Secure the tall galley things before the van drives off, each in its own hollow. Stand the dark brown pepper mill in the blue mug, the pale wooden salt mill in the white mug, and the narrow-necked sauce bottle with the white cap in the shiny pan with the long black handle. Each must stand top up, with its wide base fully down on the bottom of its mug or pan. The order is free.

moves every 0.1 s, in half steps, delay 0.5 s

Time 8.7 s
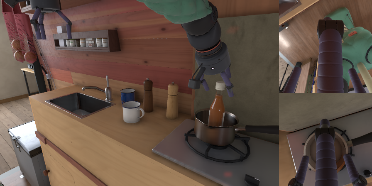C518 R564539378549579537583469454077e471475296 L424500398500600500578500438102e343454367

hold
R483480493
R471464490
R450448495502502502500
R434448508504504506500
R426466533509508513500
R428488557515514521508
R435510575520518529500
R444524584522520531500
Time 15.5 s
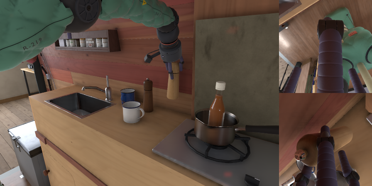C518 R536536430523580555564530429054e471485324 L424500398500600500578500438102e343454367

R393482489
R375480487
R367480487500500500500
R365480487
R367484487
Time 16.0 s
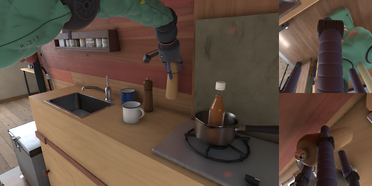C518 R532536430524580555564530429054e468482322 L424500398500600500578500438102e343454367

R377496488
R393514487
R421544491
R449568493
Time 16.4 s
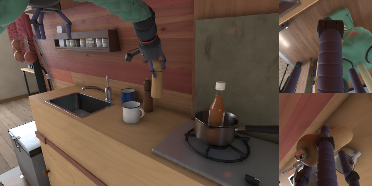C518 R511533428524580555564530429054e458473314 L424500398500600500578500438102e343454367

R474586496
R490590497
R496588496
R498582496
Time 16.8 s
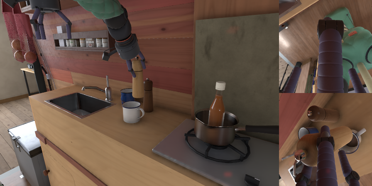C518 R491533426524580555564530429054e452470309 L424500398500600500578500438102e343454367

R498566496
R498548496
R498526498
R498514498500500500524
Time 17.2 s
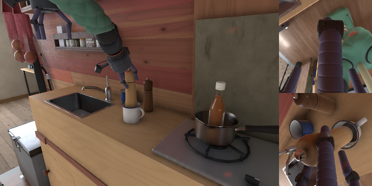C518 R487548426524580555564530429054e452473311 L424500398500600500578500438102e343454367

hold
hold
hold
hold
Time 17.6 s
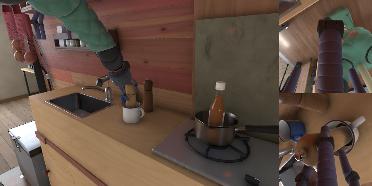C518 R487560426524580555564530429054e453476314 L424500398500600500578500438102e343454367

hold
hold
R498496498
hold
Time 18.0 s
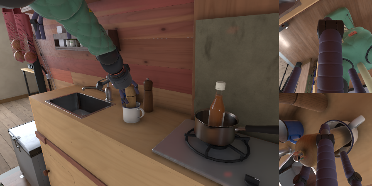C518 R487561426524580555564530429076e453477314 L424500398500600500578500438102e343454367

hold
R493480486 L515508509502502500483
R488460471 L534522524504504498500
R482430449 L561538542508514493500
R479412433 L578548553513524489500
R482402417 L588554558519532485500
R489404404 L588554560523536482500
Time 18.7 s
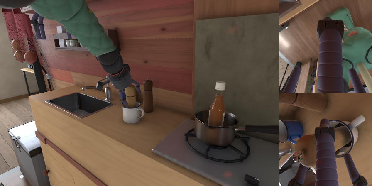C518 R486561425524580555564530429078e453477314 L425500398500600500578500438102e344454368

R503410394 L588554562525538482500
R512416389 L588554562525540482500
R522426384 L590554562525540480500
R528430382 L590554562525540480500
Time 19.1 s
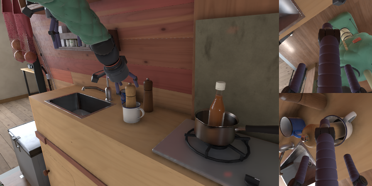C518 R484548416524580556564530429078e450470301 L437508407505600506571501429085e352456371

R530434382 L588552560527540480500
R530438386 L588552560527540480500
R524448404 L588552560525540480500
R517460429 L588552560525540480500
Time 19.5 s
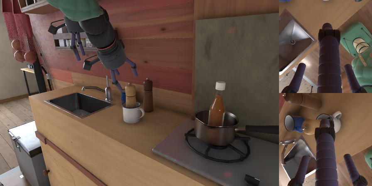C518 R485534398524579556564530429078e445464282 L452518417517597516553505415085e360459375

R509476459 L588552562525540480500
L588552562525540480500
R500494494 L588554562525538482500
L588554562521534485500
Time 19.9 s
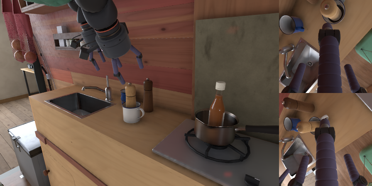C518 R491523379524579556564531429078e440462266 L467528428531592524533513406085e368463379

L576546553515524487500
L559534540509514491500
L534518524
hold
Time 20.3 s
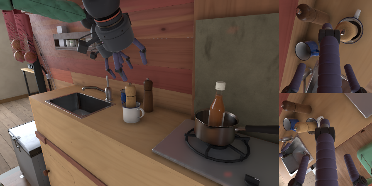C518 R492521374524580555564530429078e438462262 L483537438546585527512524404085e377469385

hold
hold
hold
hold
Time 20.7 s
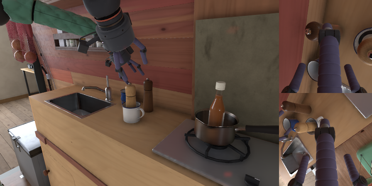C518 R492521374524580555564530429078e438462262 L494545446553581527503529404085e385477390

hold
hold
L496494498
L496492498
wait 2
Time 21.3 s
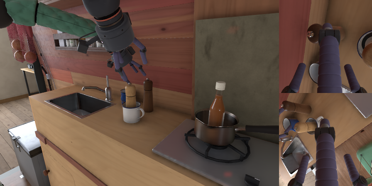C518 R492521374524580555564530429078e438462262 L495545446554580527503530405085e386478391

hold
L504510504
L515524509
L529548516
L540562521
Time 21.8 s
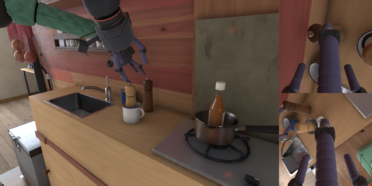C518 R492521374524580555564530429078e438462262 L495544446554580527503530405085e385477391

L542566521
L539560519
L529544514
L519530511502500498460
L508514505502500498460
